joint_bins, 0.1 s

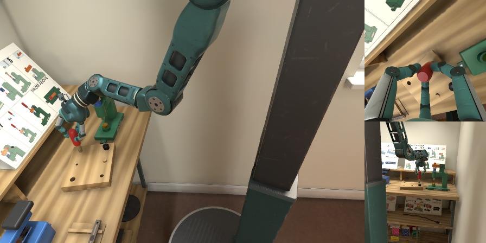R joints 4 19 73 52 -53 112, 600 71 946, 30 21 -93, -65 -67 -36, 24, tips 0 -19 152, 19 11 152, -18 11 152. Torso joints 841. Base. Camera -69 479 1543, 33 -69 -65, -91 -41 -4

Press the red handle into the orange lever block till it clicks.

128 127 135 125 126 134 17 128 128 128 128 128 128 128 128 128 128 128 128 128
